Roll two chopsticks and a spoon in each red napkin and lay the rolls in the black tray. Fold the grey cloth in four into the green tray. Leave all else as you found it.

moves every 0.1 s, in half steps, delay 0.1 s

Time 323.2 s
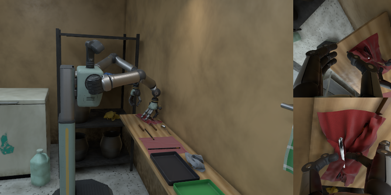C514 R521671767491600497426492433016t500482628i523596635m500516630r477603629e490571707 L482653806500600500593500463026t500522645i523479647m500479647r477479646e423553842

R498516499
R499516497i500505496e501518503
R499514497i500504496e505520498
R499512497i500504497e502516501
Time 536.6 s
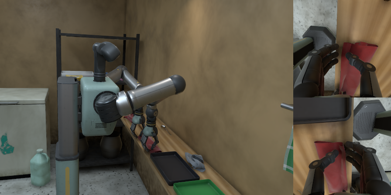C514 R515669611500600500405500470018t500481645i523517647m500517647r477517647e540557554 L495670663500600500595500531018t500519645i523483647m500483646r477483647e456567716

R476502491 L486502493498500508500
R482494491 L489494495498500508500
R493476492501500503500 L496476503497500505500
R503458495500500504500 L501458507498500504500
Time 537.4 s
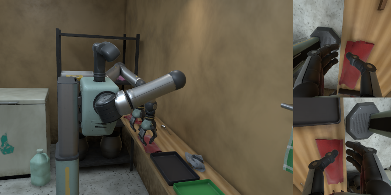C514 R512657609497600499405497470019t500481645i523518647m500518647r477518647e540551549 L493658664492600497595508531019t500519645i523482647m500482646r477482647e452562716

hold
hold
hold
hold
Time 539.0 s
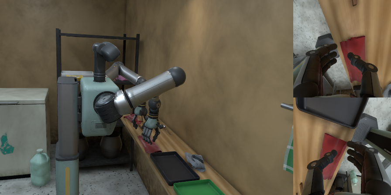C514 R518655608499600500427499432026t500477645i523521647m500521647r477521647e538546546 L498655668496600498599504488027t500523645i523478647m500479647r477479647e449560716

R512496497501470498500t500498500i500502500m500502500r500502500e493484497 L511494510502532496500t500502500
R513496495501472498500t500499500i500501500m500501500r500501500e492484498 L510494507500530496500
R512496497501474498500t500498500i500502500m500502500r500502500 L508496506500526496500t500502500i500499500m500498500r500499500
R510496498500476500500t500499500i500501500m500501500r500501500 L507496508502524496500i500499500r500498500
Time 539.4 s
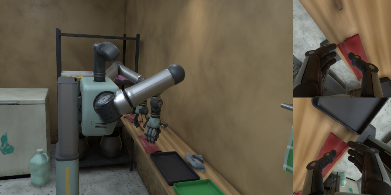C514 R521653608500600500441500419029t500476645i523523647m500523647r477523647e537543545 L500654670498600499595501469030t500525645i523477647m500477647r477477647e448560716

R508496497500478500500t500498500i500502500m500502500r500502500 L506496505501522498500t500502500i500498500m500498500
R508498497501482498500 L505498503501516498500t500501500
L502500501501508498500
R501500498500498500500
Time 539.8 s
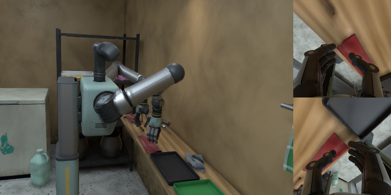C514 R523653608500600500454500411032t500474645i523524647m500524647r477524647e536542544 L501653672500600500589500455034t500526645i523475647m500475647r477475647e448560717

hold
L499500497
hold
hold
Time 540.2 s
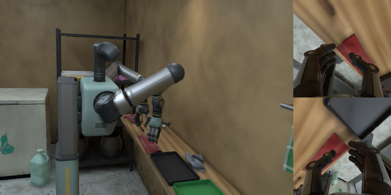C514 R524653608500600500454500411033t500474645i523525647m500525647r477525647e536542544 L501653672500600500589500455034t500526645i523475647m500475647r477475647e448560717

hold
hold
hold
hold
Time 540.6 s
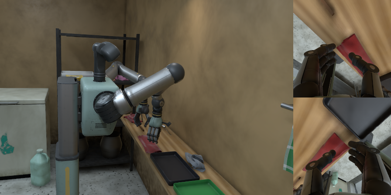C514 R524652608500600500454500411033t500474645i523525647m500525647r477525647e536542544 L501653672500600500589500455034t500526645i523475647m500475647r477475647e448560717

hold
hold
hold
hold
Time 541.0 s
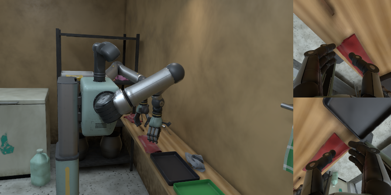C514 R524652608500600500454500411033t500474645i523525647m500525647r477525647e536542544 L501653672500600500589500455034t500526645i523475647m500475647r477475647e448560717

hold
Lt500502501i500498500m500499501r500498500
Lt500511504i500483503m500489503r500483503
Lt500529505i500455500m500472504r500455500
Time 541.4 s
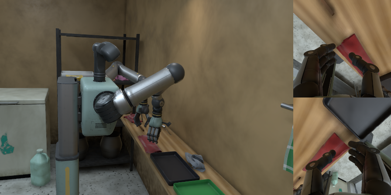C514 R524652608500600500454500411033t500474645i523525647m500525647r477525647e536542544 L501653672500600500589500455036t500527645i523473647m500474647r477474647e448560717

Lt500541501i500442492m500460500r500442492
Lt500538497i500449485m500463497r500449485
Lt500524496i500470486r500469486
Lt500515495m500490497r500485491
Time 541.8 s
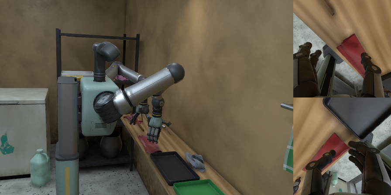C514 R524652608500600500454500411033t500474645i523525647m500525647r477525647e536542544 L501653672500600500589500455123t500569648i523409638m500429648r477409638e448560717

Lt500507497i500489491r500490492
Lt500504498i500491493r500492493
Rt500498500i500503500m500502500r500503500 Li500494495r500494495
Rt500488503i500517503m500511503r500518503 Li500497498r500497498
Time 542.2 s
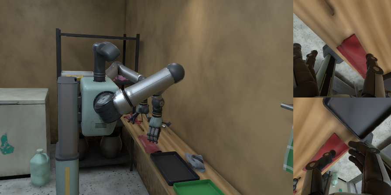C514 R524653608500600500454500411034t500473645i523525647m500525647r477525647e536542544 L501653672500600500589500455126t500575645i523398630m500426647r477399630e448560717

Rt500471504i500545500m500528504r500545500
Rt500459501i500558492m500541501r500558492
Rt500462497i500551485m500537496r500550485
Rt500476496i500531486m500523495r500530486
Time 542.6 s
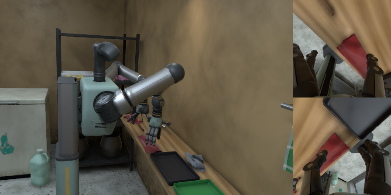C514 R524653608500600500454500411097t500443650i523575646m500558651r477575646e536542544 L501653672500600500589500455126t500576645i523397629m500426647r477397629e448560717

Rt500486496i500516490r500514491
Ri500511492r500510493
Ri500508494r500508494
R499502497500502500500t500501499m500498500r500506495 Lt500497500m500502500
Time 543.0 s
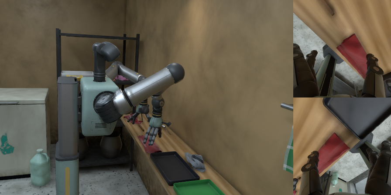C514 R524652608500600500454500411126t500425645i523601630m500574647r477599632e536542544 L501653672500600500589500455126t500576645i523397629m500426647r477398629e448560717

R499504497500506500500t500503501i500501499m500494502r500502498 L501504498500494500500t500496502i500501501m500506502r500501501
R500504500500510500500t500500499m500499500r500502498 L504506497500490500500t500499500i500501500m500501500r500500499
R502506501500514500500t500502499i500501499m500498499 L504506497500486500500t500497500m500502500
R502506501500516500500t500503499m500497499r500501499 L505506498500484500500t500497499i500499499m500503499r500499499
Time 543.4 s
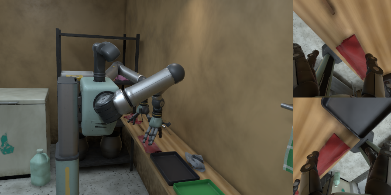C514 R524653608500600500449500414126t500427645i523601631m500570647r477602629e537543545 L502654672500600499591500460126t500573646i523399631m500429647r477399630e448560717

R500508500500518500500t500504500m500496500 L505506498500482500500t500497499
R500508500500518500500t500504500m500495500 L506506496501480503500t500497499m500503499e513492495
R502508501500520500500t500504500 L506506496501480503500t500496500m500504500
R504506502500522500500t500504500m500496500 L506506496500478500500t500496500m500505500
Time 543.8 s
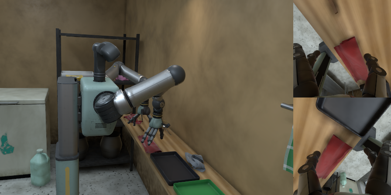C514 R524654609500600499438499421115t500432645i523601631m500565647r477602629e538544545 L503655672499600500596501473117t500569645i523399631m500434647r477397629e450560716

R504508502499522502500t500503500m500497500 L506508496500478500500t500496500m500504500
R502508501499522502500t500503500m500496500 L506508496500478500500t500497500m500505500
R502510501500524500500t500503500m500496500 L508508497499476502500t500497500m500504500
R504508502500524500500t500503500m500496500 L508508497499476502500t500497500m500505500
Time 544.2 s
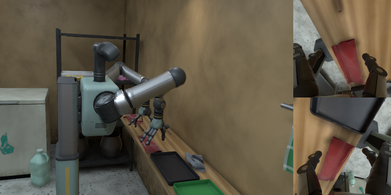C514 R525656609498600499424498435106t500436645i523601631m500560647r477602629e539548545 L506657671498600499600502493106t500564645i523399631m500440647r477397629e453561715

R502508501500522500500t500503500m500495500e501504503 L506508496500478500500t500497500
R502510501500522500500t500505500m500495500e501504503 L506510496500478500500t500497500m500505500
R502510501499522502500t500503500m500495500 L506510496502478501500t500497500
R502512501499520502500t500505500m500495500 L506510496502480501500t500495500m500505500
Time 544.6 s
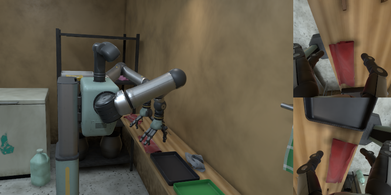C514 R526658610498600499414497450096t500440645i523601631m500554647r477602629e540549546 L507659671498600499599502510097t500560645i523399631m500445647r477397629e456562715

R502512501500520500500t500507500m500496500 L506510496499482502500
R502512501500518500500t500505499m500495500 L505510498499482502500t500495500m500505500e511500496
R500512500500516500500t500507500m500496500 L504512497500484500500t500495500e509496495
R500512500500514500500t500504500m500495500 L504512497500486500500t500495500m500505500e508500497
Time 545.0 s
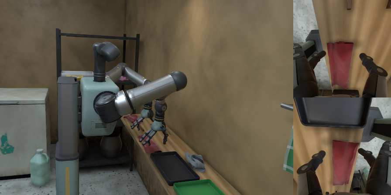C514 R527660611497600499408497461086t500446645i523601631m500550647r477602629e541552547 L509661671497600499597503522089t500556645i523399631m500450647r477397629e457562714

R500512500500510500500m500496500 L504512497500488500500t500493500m500504500
R500514500500508500500t500504500m500495500 L503512499500492500500t500495500m500505500
R500514500500506500500m500496500 L499514497502494501500t500493500m500504500
R499516497500504500500t500504500m500497500 L499516497t500498500
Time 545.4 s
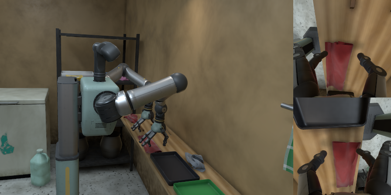C514 R527663611497600499405497468076t500450645i523601631m500544647r477602629e542554548 L509664671496600499595504530076t500549645i523399631m500456647r477397629e460563714

R499520497t500503500 L499520497t500498500
R498522499t500503500 L499522497t500498500
R498522499t500503500 L498522499t500497500
R499520497t500504500 L498518499t500499500i500499499m500504500
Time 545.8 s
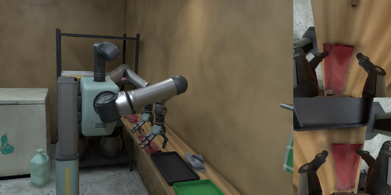C514 R527667611497600499405497469071t500453645i523601631m500543647r477602629e542557549 L509668671496600499595504531073t500547645i523399631m500457647r477397629e461565714

Rt500502500i500501499m500494500r500499501 L499510497t500501500i500498498m500501500
Rt500499500i500502498m500499500r500500501 L499504497t500498500
Rt500501500m500501500 Lt500497500i500499499m500505500r500501501
Ri500503497 Lt500500499i500498498m500499500r500500501
R500502500t500502500i500502498m500499500 Lt500498500
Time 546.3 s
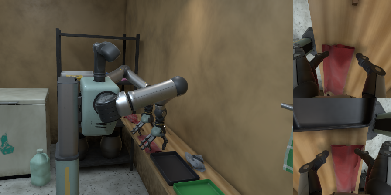C514 R527669611497600499405497469068t500455645i523600631m500541647r477603629e543558549 L509670670496600499595504531068t500545645i523400631m500460647r477398629e461566714

R502506501t500501500 L498506499i500496497
R502510501t500504499i500501499m500493499r500498502 L498510499t500498500m500499500
R502512501t500502500i500503497m500498500r500500499 L500510500i500498498r500499499
R502512501t500505500i500503497m500498500 L500510500
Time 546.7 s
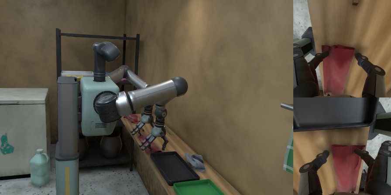C514 R528670611497600499405497469065t500457645i523600632m500539646r477602630e543559549 L509671671496600499595504531069t500544645i523398630m500458647r477399630e462566714

R500512500t500503500i500503497m500496500r500500499 L499512497
R501510498t500501500m500499500r500503498 L497510496
R499506497t500501500m500499500
Rt500501500m500501500
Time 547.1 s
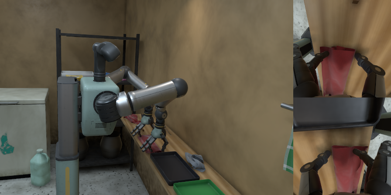C514 R528672612497600499405497469057t500460645i523599633m500536646r477600632e543561550 L509673671497600499595503531068t500544645i523397629m500458647r477399630e462567714

Rm500501500
hold
Rt500502500
hold
